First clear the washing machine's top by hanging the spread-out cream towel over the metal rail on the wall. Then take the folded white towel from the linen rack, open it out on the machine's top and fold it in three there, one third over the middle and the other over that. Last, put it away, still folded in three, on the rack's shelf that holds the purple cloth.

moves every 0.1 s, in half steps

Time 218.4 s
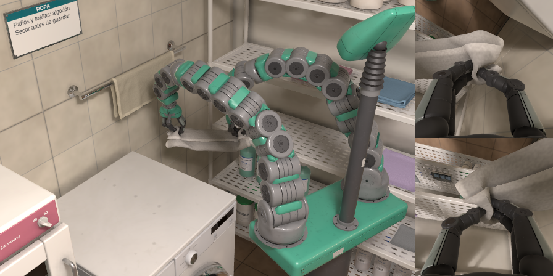C532 R537786710527589538410509542004t500497642i512517647m488519649e562683661 L464780709509596525401505516003t500499640i512478649m488479649e489688643

R587526542520520497500 L543522600519524507500t500490494i500528489
R580520537519514496500 L546522602519524507500m500520492
R581516534515510495500i500478491 L553524602517524507500i500523491m500511495
R580514531513510494500 L556524594517522507500t500493496
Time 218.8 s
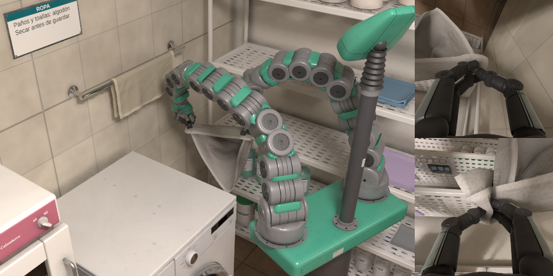C532 R554790718532583546414504551002t500497642i512515647m488516648e565685659 L475785731511593534406499533000t500495638i512489646m488494644e496695656

R583516528513508494500 L562522588519518505500m500511495
R576512530512506496500 L574518580520514503500t500492496m500512495
R575512529511506498500 L583516569519510501500t500511507i500497502m500496503
R569512531511506498500 L591514559520508499500t500510507i500500503m500499503
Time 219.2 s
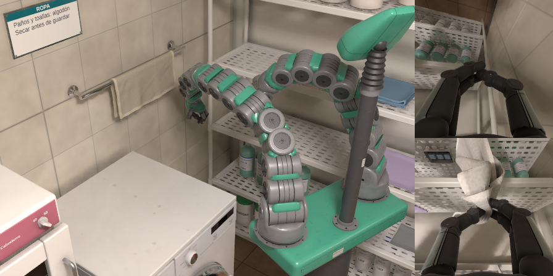C532 R572793725537578551417502556002t500496643i512514647m488515648e569689657 L490789748513589544410492543000t500496639i512494645m488493645e503700665

R564514535509504499500 L598516551520506499500i500501502m500501502
R558516539506502500500 L599514549520504499500t500506504i500503500m500504500
R533512530 L568508535514502497500t500500501i500503498
L527504513t500498499
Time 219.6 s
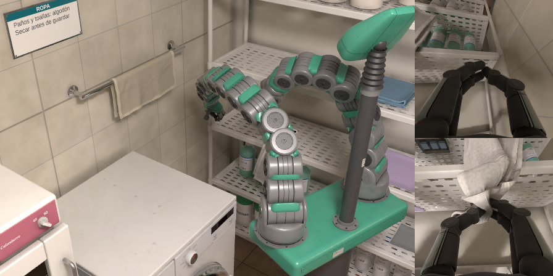C532 R583796732538575554418500558002t500496643i512514647m488514648e571692660 L509792758515583554412487545000t500504645i512495647m488494647e511702668

L504500501503500499500t500498499i500502499m500502499
R500500500
L500498500
Li500503499
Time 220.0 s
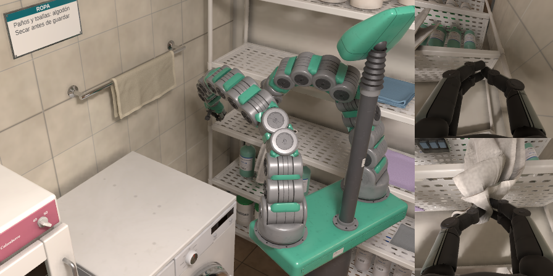C532 R584796732538575554418500557002t500496643i512514647m488514648e571693660 L509792759516582555412487545000t500503644i512494646m488494647e511703668

hold
hold
hold
L500500500
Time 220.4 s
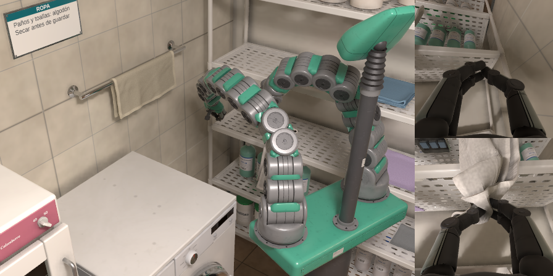C532 R584796732538575554418500557002t500496643i512514647m488514648e571693660 L509792759516582555412487545000t500504644i512495646m488494647e511703668

hold
hold
hold
hold
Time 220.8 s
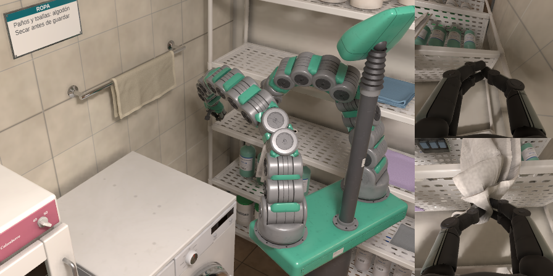C532 R583796732538575554418500557002t500496643i512514647m488514648e571693660 L509792759516582555412487545000t500504644i512495646m488494647e511703668

hold
hold
hold
hold
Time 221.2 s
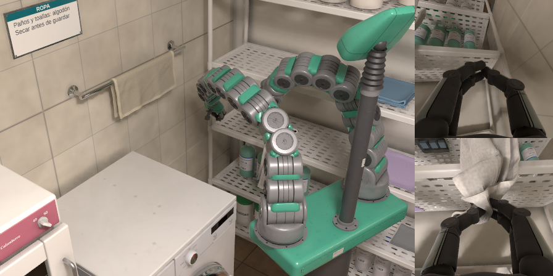C532 R583796732538575554418500557002t500496643i512514647m488514648e571693660 L509792759516582555412487545000t500504644i512495646m488494647e511703668

hold
hold
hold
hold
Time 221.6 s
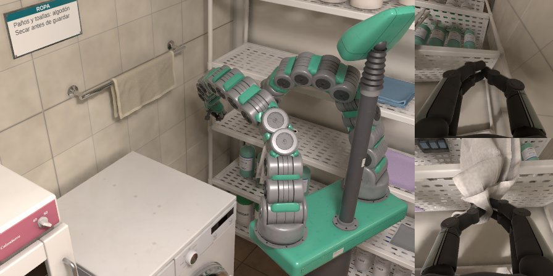C532 R583796732538575554418500557002t500496643i512514647m488514648e571693660 L509792759516582555412487545000t500504644i512495646m488494647e511703668

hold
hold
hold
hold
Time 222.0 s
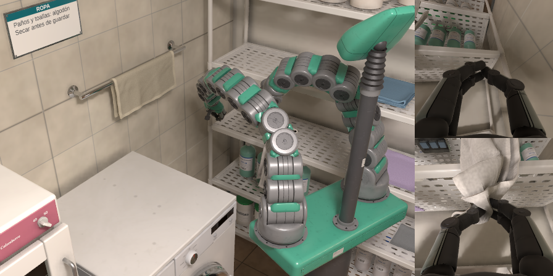C532 R583796732538575554418500557002t500496643i512514647m488514648e571693660 L509792759516582555412487545000t500504644i512495646m488494647e511703668

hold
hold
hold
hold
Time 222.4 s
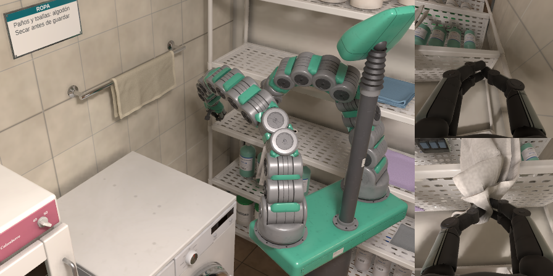C532 R583796732538575554418500557002t500496643i512514647m488514648e571693660 L509792759516582555412487545000t500504644i512495646m488494647e511703668

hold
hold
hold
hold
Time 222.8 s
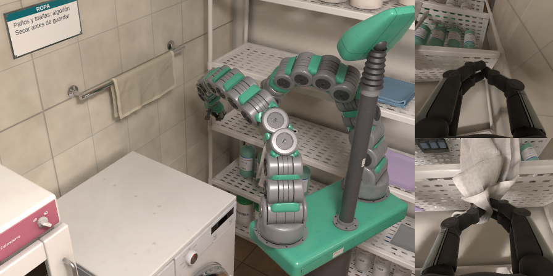C532 R583796732538575554418500557002t500496643i512514647m488514648e571693660 L509792759516582555412487545000t500504644i512495646m488494647e511703668

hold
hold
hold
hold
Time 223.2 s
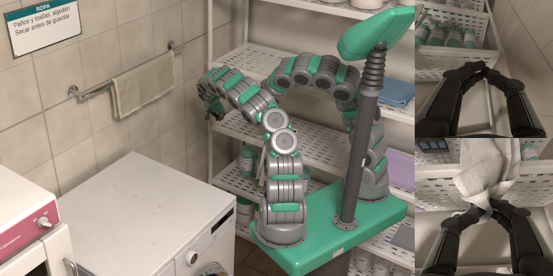C532 R583796732538575554418500557002t500496643i512514647m488514648e571693660 L509792759516582555412487545000t500504644i512495646m488494647e511703668

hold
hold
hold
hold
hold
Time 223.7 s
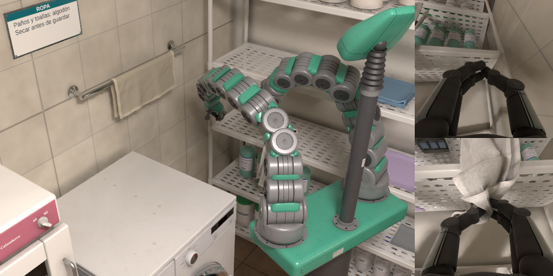C532 R583796732538575554418500557002t500496643i512514647m488514648e571693660 L509792759516582555412487545000t500504644i512495646m488494647e511703668

R483490483497498503500 L479484460500494494500t500499500i500501499m500501499
R465482463493494506500 L456468421502488490500t500507501i500494500m500494500
R457478456491492507500 L445458404502486488500t500516501i500486500m500486500
R459478456491494507500 L449460405501488486500i500486500m500482500
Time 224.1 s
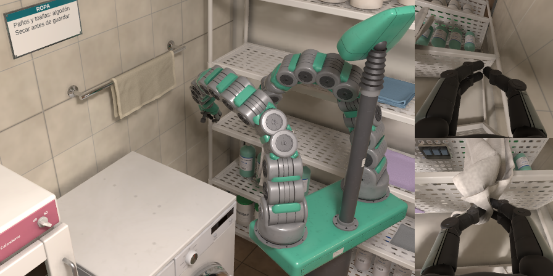C532 R577793726533579552416499554002t500496642i512514647m488514648e573687657 L502787745517581557408492539003t500510645i512490646m488489646e503697653

R459476456491494507500 L447460404499486485500t500516500i500486500
R458476458490492509500 L447462404499486485500
R457470462492490510500 L444460406501486486500
R456464464492486510500 L447462404499486485500
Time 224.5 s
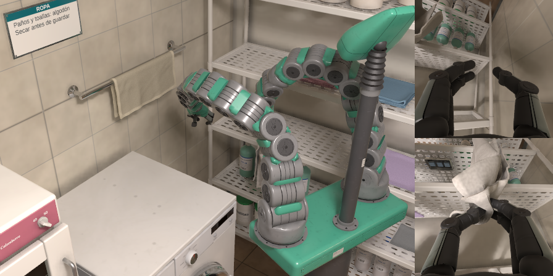C532 R568788717525584548413497549002t500496642i512514647m488514648e578680654 L491778725519578560404501529032t500525645i512477646m488476647e492691631

R455452466492482510500 L450460401496484481500
R458442471494476510500i500479490 L453462400494480476500
R456432474495470513500 L457460400490474470500
R457428479495468513500 L462460399487470467500e487468418
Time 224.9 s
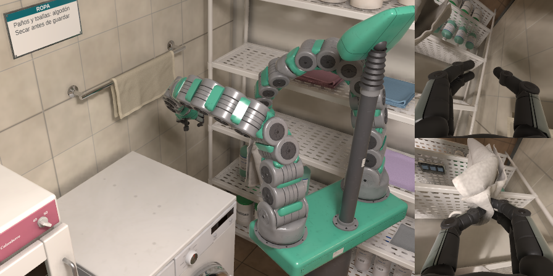C532 R558776710509588547406492533001t500496642i512514647m488514648e588670651 L481769704522576561402518513033t500526645i512476646m488475647e486686609

R457426479498468512500t500516491 L464462398486470464500e489468423
R457424479499468513500 L464462398484468464500e490474425
R455426478501466513500 L465460396483468461500e492476426
R455426478502466511500 L465460396483468461500
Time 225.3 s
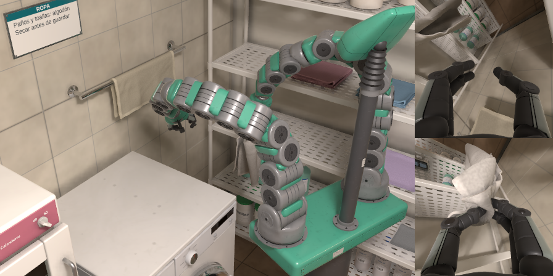C532 R548760706489588546402483510001t500496642i512514647m488514648e601661651 L474761682528576559410543487033t500526645i512476646m488475647e484680592

R456424481506466513500 L462460398480466462500
R455426478506468513500 L464460398480466462500
R455426478508468514500 L465460396480468462500
R454426480509468514500 L464460398480468464500
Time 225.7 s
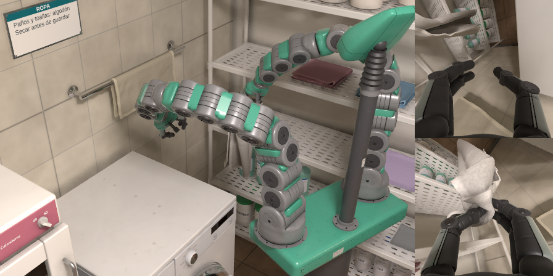C532 R538744701470584545404474485001t500496642i512514647m488514648e612655651 L467752660534575557432561460033t500526645i512476646m488475647e483676578

R454424480511468515500 L464460398480468464500
R457430479511470515500 L467462403479470466500
R473458487507482509500 L478476440485482477500
L493492480495494492500
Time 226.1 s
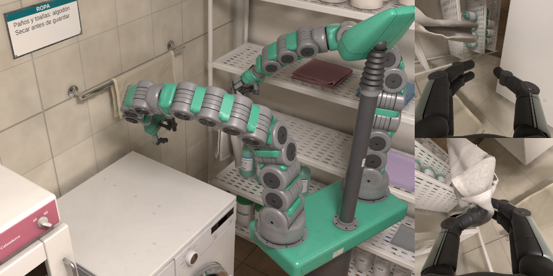C532 R529730697454578543412467466001t500496642i512515647m488514648e618653651 L461745642539574554456567440033t500526645i512476646m488475647e482673569

R500500500500498500500 L499500497
hold
hold
hold
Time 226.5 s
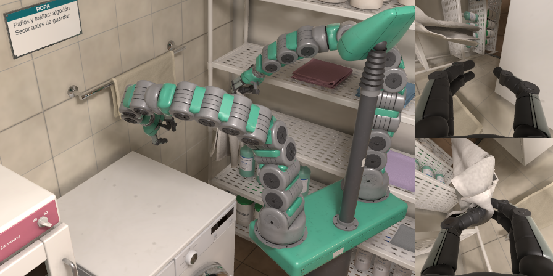C532 R529730697454578543412467465001t500496642i512515647m488514648e618653651 L461745641539574554456567440033t500526645i512476646m488475647e482673569

hold
hold
hold
hold
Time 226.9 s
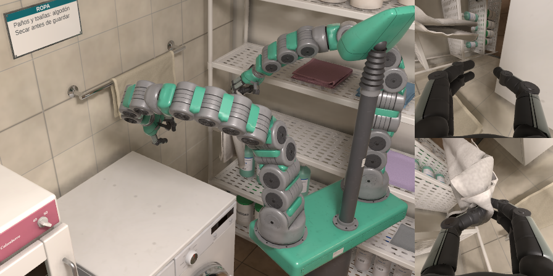C532 R529730697454578543412467465001t500496642i512515647m488514648e618653651 L461745641539574554456567440033t500526645i512476646m488475647e482673569

hold
hold
hold
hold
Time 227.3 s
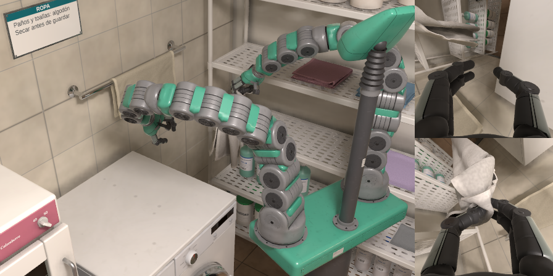C532 R529730697454578543412467465001t500496642i512515647m488514648e618653651 L461745641539574554456567440033t500526645i512476646m488475647e482673569

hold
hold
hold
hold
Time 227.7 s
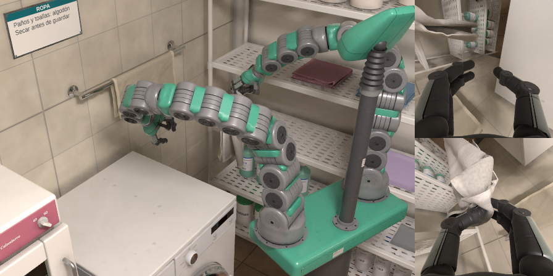C532 R529730697454578543412467465001t500496642i512515647m488514648e618653651 L461745641539574554456567440033t500526645i512476646m488475647e482673569

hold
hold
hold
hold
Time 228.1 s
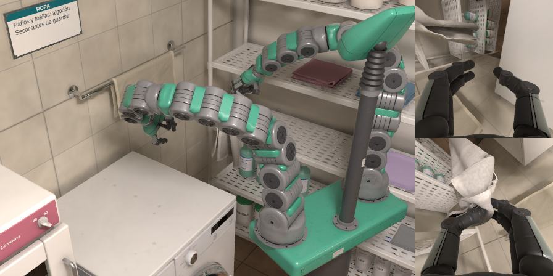C532 R529730697454578543412467465001t500496642i512515647m488514648e618653651 L461745641539574554456567440033t500526645i512476646m488475647e482673569

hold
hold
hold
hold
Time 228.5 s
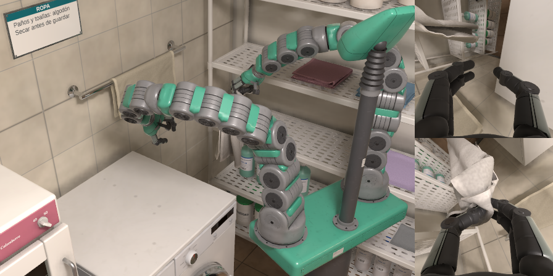C532 R529730697454578543412467465001t500496642i512515647m488514648e618653651 L461745641539574554456567440033t500526645i512476646m488475647e482673569

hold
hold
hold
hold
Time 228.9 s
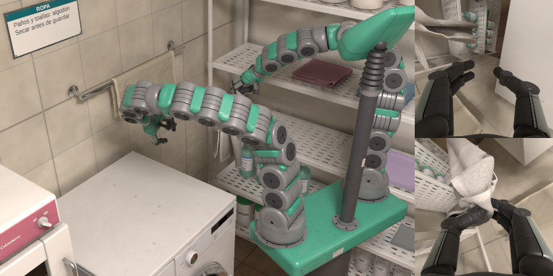C532 R529730697454578543412467465001t500496642i512515647m488514648e618653651 L461745641539574554456567440033t500526645i512476646m488475647e482673569

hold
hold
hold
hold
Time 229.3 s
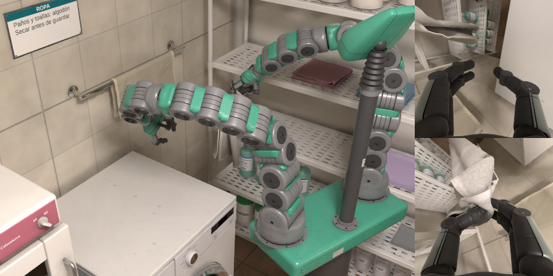C532 R529730697454578543412467465001t500496642i512515647m488514648e618653651 L461745641539574554456567440033t500526645i512476646m488475647e482673569

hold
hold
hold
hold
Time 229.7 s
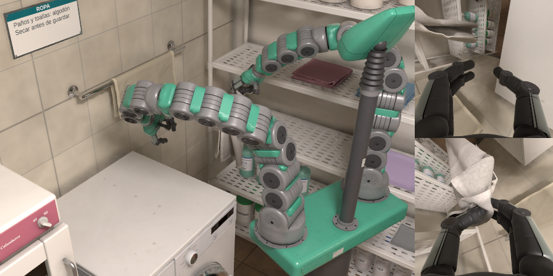C532 R529730697454578543412467465001t500496642i512515647m488514648e618653651 L461745641539574554456567440033t500526645i512476646m488475647e482673569

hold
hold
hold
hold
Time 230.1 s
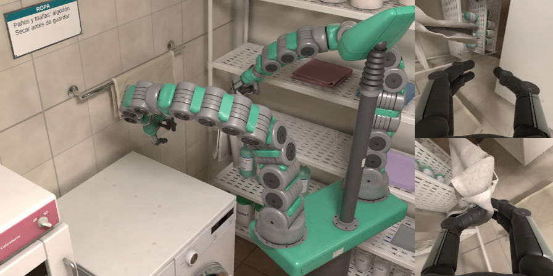C532 R529730697454578543412467465001t500496642i512515647m488514648e618653651 L461745641539574554456567440033t500526645i512476646m488475647e482673569

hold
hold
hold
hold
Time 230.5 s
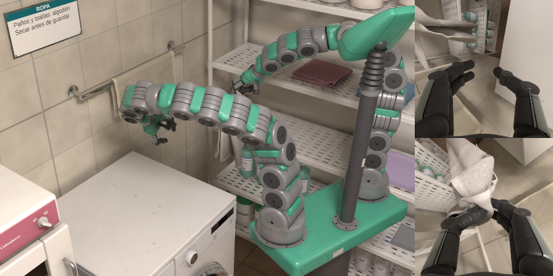C532 R529730697454578543412467465001t500496642i512515647m488514648e618653651 L461745641539574554456567440033t500526645i512476646m488475647e482673569

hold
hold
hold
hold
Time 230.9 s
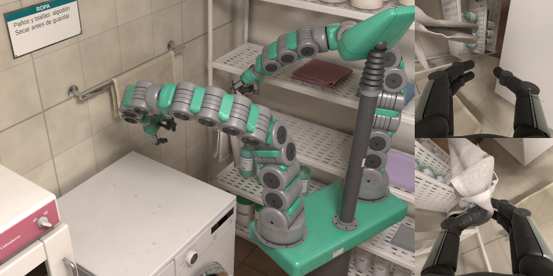C532 R529730697454578543412467465001t500496642i512515647m488514648e618653651 L461745641539574554456567440033t500526645i512476646m488475647e482673569

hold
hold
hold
E502500
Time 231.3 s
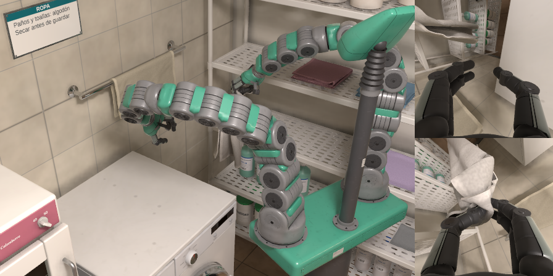C532 R529730697454578543412467465001t500496642i512515647m488514648e618653651 L461745641539574554456567440033t500526645i512476646m488475647e482673569

E517496
E546489
E581481
E611474
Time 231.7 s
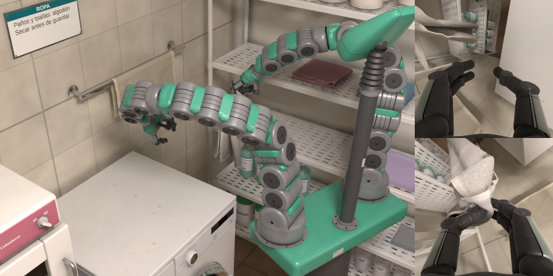C532 R529730697454578543412467465001t500496642i512515647m488514648e618653651 L461745641539574554456567440033t500526645i512476646m488475647e482673569

E628469
E630469
E616472
E587479
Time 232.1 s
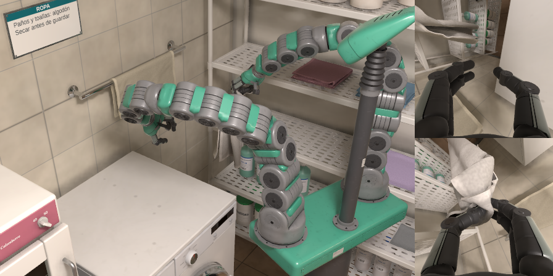C532 R529730697454578543412467465001t500496642i512515647m488514648e618653651 L461745641539574554456567440033t500526645i512476646m488475647e482673569

E551488
hold
hold
hold
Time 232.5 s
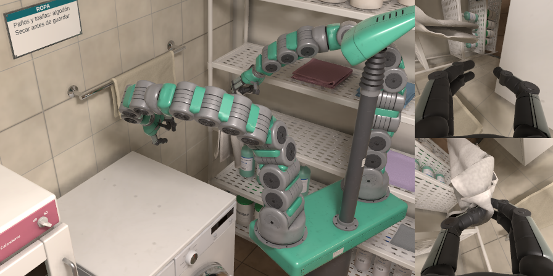C532 R529730697454578543412467465001t500496642i512515647m488514648e618653651 L461745641539574554456567440033t500526645i512476646m488475647e482673569

hold
hold
hold
R496498495500496500500 L498500494498498501500
R476482479506486504500e503500503 L491498467494494502500
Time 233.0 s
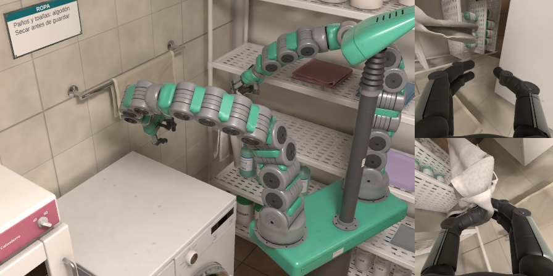C532 R529730697454578542412467464001t500496642i512515647m488514648e618653652 L461745641539575554457567439033t500526645i512476646m488475647e482673569

R455462462509476508500 L483494438493490504500
R446454453511472509500 L480494424492490507500
R446454453514472510500 L480494422490488508500
R443452452515472512500 L480494422489488506500
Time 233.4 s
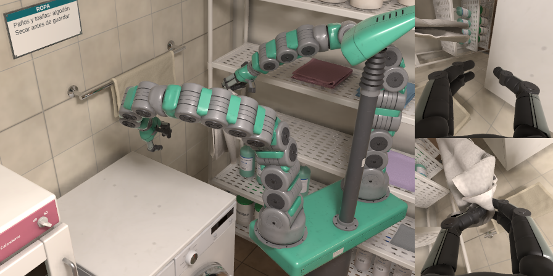C532 R518721688442572539423467446001t500496642i512515647m488514648e618652650 L456744626531579552459561432033t500526645i512476646m488475647e487670560

R443452452515472512500 L480494422489488506500
R443452452517472511500 L480496422490488508500
R446454453518472511500 L480496424490488508500
R446454453519474513500 L480496424492488507500
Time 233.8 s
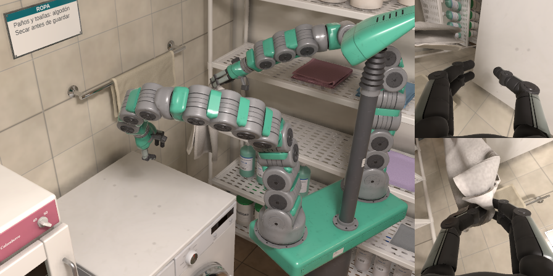C532 R506710677430562534438469428001t500497642i512515647m488514648e616651647 L452743609523584549463554425033t500526645i512476646m488475647e492667551

R443456452519476513500 L479494425492488507500e522486471
R445458449519476513500 L480494422492488507500
R447462450517478513500 L480494422492486507500
R448468448515482512500 L480494424492486507500
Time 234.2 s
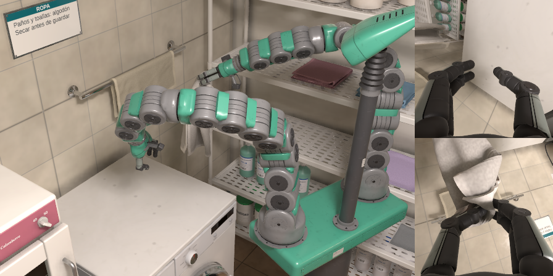C532 R493701666419551529453475415000t500497642i512515647m488514648e611651642 L447742593513588546468548418033t500526645i512476646m488475647e497665544

R450478445511486509500 L480496424492488507500
R452488440506488504500 L480496424492488509500
R453496438501490504500 L480496424492486509500
R453502438499492503500 L483496425494486506500
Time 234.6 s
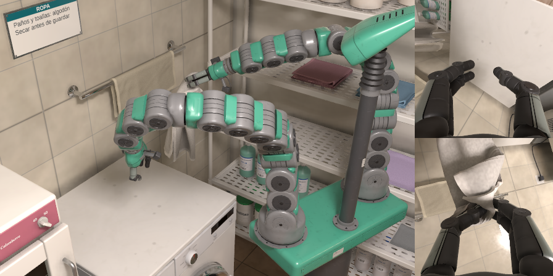C532 R482697653415547525462477410000t500497642i512515648m488514648e603652636 L443741576503590543473542413033t500526645i512476646m488475647e502664537

R453504438499492503500 L483496425494484506500
R455502435499490503500 L486498429496482506500
R455500435501492502500 L491500431497480503500
R453500436501492502500 L496504434498476501500
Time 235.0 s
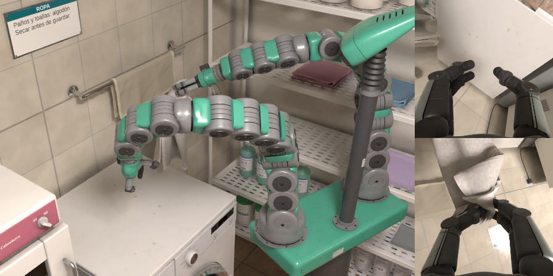C532 R472698639414546520467476409000t500497642i512515648m488514648e595654629 L440740560495592540484538409033t500526645i512476646m488475647e505665531

R453502436499492503500 L499506435497474499500
R455502435499492503500 L504508437499472496500
R455502435501492502500 L505510441501470496500
R453502436501492502500 L508510442502468495500
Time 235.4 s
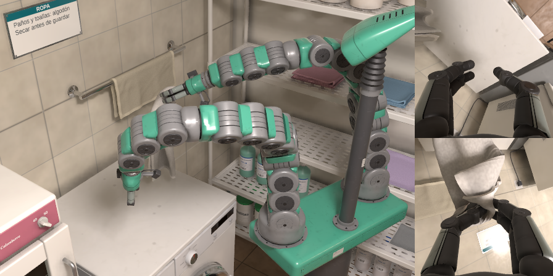C532 R462699626412546515471476407000t500497641i512515648m488514648e585657623 L440742546489592538504538408033t500526645i512476646m488475647e510666524

R455500435499490503500 L508510442502468495500
R455500435499492504500 L508510442502468495500
R453502436499492504500 L508510442502468495500
R455502435499492503500 L510510442504468494500e518502479
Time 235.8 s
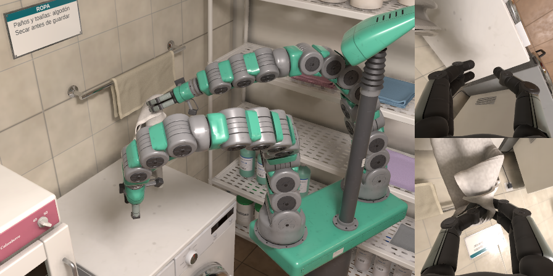C532 R452699611411545510477475406000t500497641i512515648m488514648e576661616 L442744534483592536527540413033t500526645i512476646m488475647e515668518

R453500438499492503500 L510510442504468494500
R453506436501492504500 L508510442504468494500
R455502437499492504500 L508508442505468496500
R455502435499492504500 L510510442505468496500
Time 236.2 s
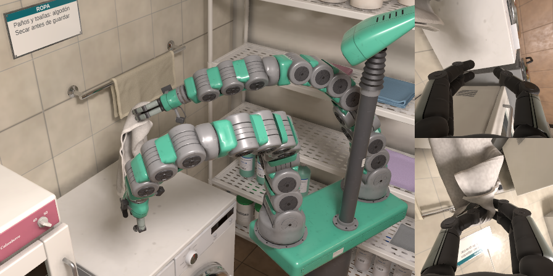C532 R442699597410544505482474405000t500497641i512515648m488514648e566666609 L443746521478591535549542423033t500526645i512476646m488475647e518669513

R453502436499492504500 L510510442507468496500
R453498436499492504500 L508510442507468496500
R453504436499492504500 L508510442507468496500
R455500437499492504500 L508512442507470496500
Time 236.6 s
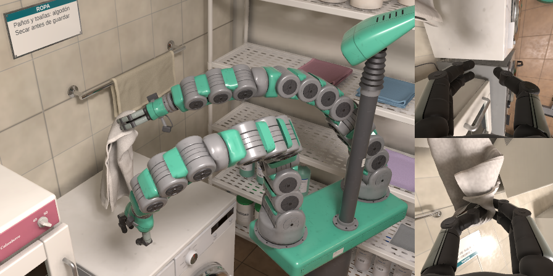C532 R432699583409542499488473405000t500497641i512515648m488514648e556674601 L445748509472590534567544440033t500526645i512476646m488475647e522671508

R458504440501494504500 L507510445507472496500
R474500462501496504500 L503506465503482497500
R491502486 L502502487500492500500
hold
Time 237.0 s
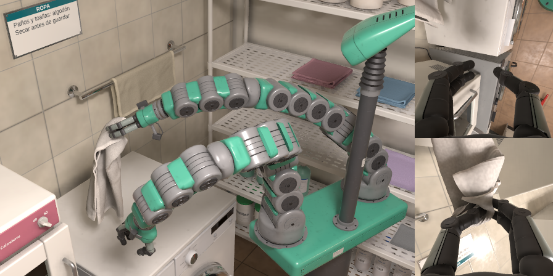C532 R426700575409541497491473404000t500497641i512515648m488514648e550681595 L446750501469589533575544451033t500526645i512476646m488475647e523673504

R501498502 L500498500500500500500
hold
hold
hold
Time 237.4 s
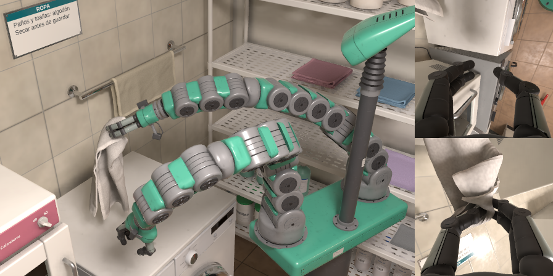C532 R426700575409540497491473404000t500497641i512515648m488514648e550681595 L446750501469589533575544451033t500526645i512476646m488475647e523673504

hold
hold
R508524510499500498500
R515550520499500496500
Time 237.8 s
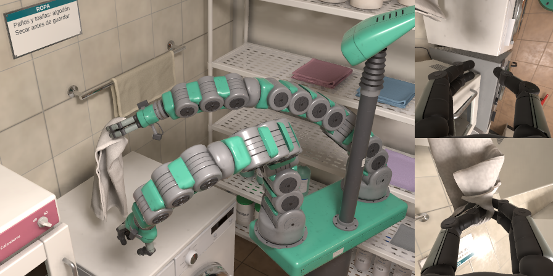C532 R426702576409541497491473404000t500497641i512515648m488514648e550680596 L446750501469589533575544451033t500526645i512476646m488475647e523673504

R517562526496500495500
R518564528497502492500
R524560528497502491500
R529564530497504486500
